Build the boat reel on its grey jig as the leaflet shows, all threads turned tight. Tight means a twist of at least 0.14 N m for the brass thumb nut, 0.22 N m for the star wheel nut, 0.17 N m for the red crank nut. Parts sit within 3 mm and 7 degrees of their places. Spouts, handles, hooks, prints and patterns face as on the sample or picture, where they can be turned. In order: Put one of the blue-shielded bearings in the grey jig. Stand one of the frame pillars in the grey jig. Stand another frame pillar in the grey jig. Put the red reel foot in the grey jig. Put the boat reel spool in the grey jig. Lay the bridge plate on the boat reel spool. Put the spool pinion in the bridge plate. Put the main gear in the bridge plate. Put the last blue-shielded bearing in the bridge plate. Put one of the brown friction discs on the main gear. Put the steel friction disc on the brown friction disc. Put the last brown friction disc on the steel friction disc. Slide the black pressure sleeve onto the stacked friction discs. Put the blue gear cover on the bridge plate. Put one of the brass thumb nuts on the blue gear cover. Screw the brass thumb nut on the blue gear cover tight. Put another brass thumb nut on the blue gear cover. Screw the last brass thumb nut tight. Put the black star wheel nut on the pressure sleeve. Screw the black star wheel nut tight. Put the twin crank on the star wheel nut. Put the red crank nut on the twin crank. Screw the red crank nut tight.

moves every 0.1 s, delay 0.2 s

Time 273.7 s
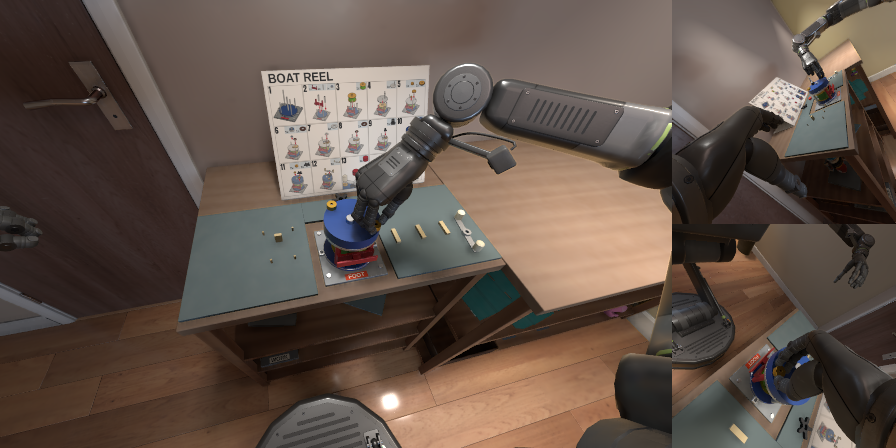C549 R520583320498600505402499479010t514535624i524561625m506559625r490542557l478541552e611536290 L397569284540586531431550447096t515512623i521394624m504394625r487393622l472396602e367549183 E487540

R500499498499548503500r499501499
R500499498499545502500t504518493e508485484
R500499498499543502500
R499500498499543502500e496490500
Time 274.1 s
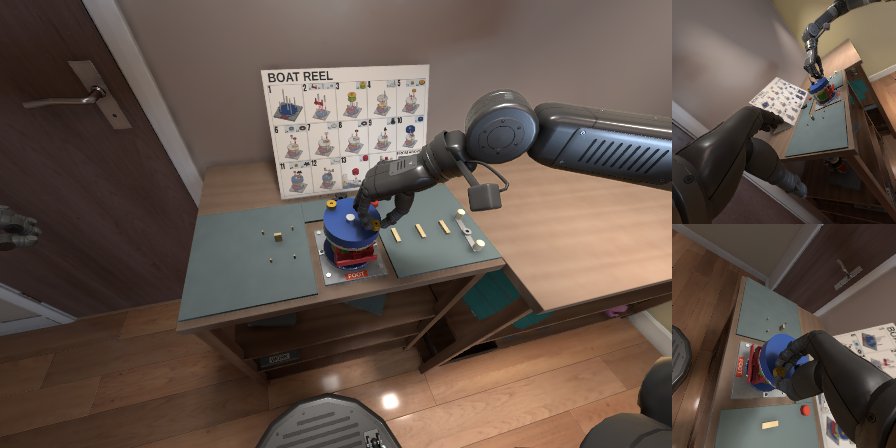C549 R521583319498600504406496534010t514535624i524561625m506559625r490543556l478542551e617531281 L397569283540587531431550447096t515512623i521394624m504394625r487393622l472396602e367549183 E487540

R499500498499544502500e492500510
R499500498499545501500
R499499499499549501500
R499499499499553501500
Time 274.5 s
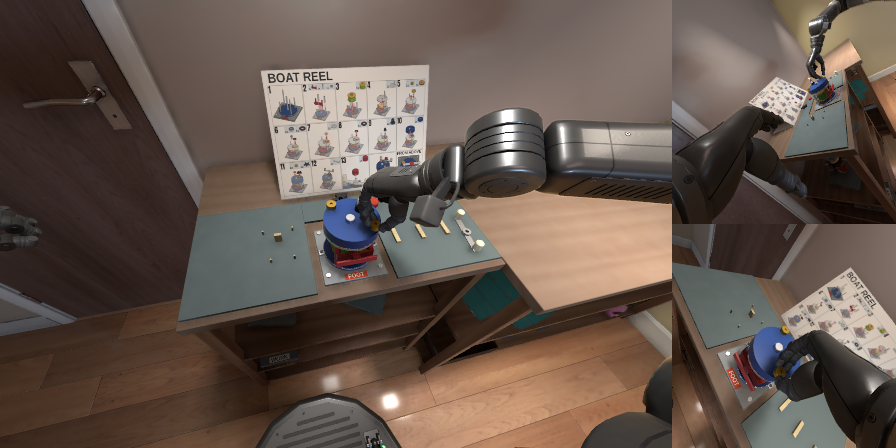C549 R520583318497600504440495580010t513535623i524561625m506560625r490543556l478542551e615529283 L397569283540587531431550447096t515512623i521394624m504394625r487393622l472396602e367549183 E487540

R498499499499556502500
R498499499499558502500e439469532
R498500500499558502500t506518494i498490496m500490495
R498499500499559501500e437478524
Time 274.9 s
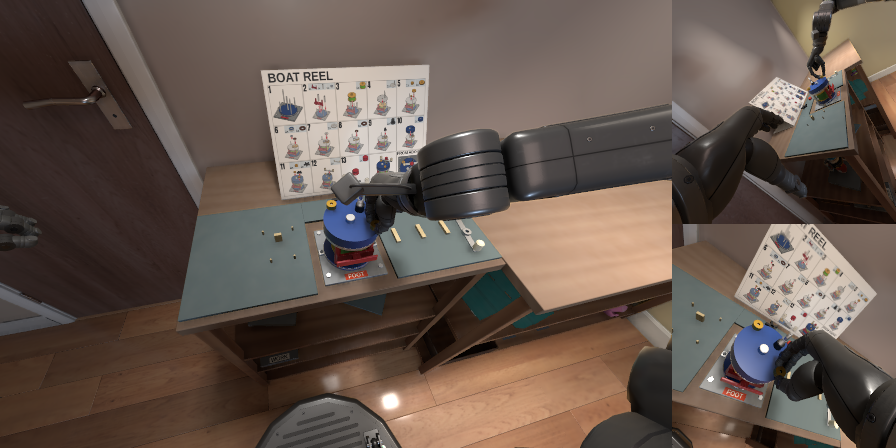C549 R520583318496600504516496599010t514535623i524561626m506560625r490543556l478542551e598519294 L397569283540587531431550447096t515512623i521394624m504394625r487393622l472396602e367549183 E487540

R498499500498559501500e441476514
R498499501498559502500e445474505
R499499501499558502500e450470496
R499499501499558502500t504515495i498491497m499492497e458477495
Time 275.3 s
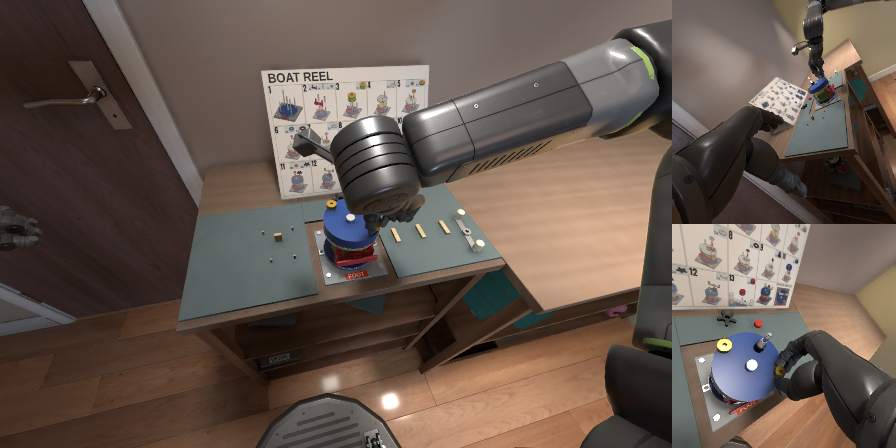C549 R520583318497600504575499566010t515535624i524561625m506560625r490543556l478542551e576510300 L397569283540587531431550447096t515512623i521394624m504394625r487393622l472396602e367549183 E487540

R499499501499551502500t501507498i499496499m500497499e468485496
R499500501498541502500t499500500i500501500m500501500e469479488
R500499501499515501500t500499500i500501500e476476483
R500499500500489499500t501498500i500501500m500502500
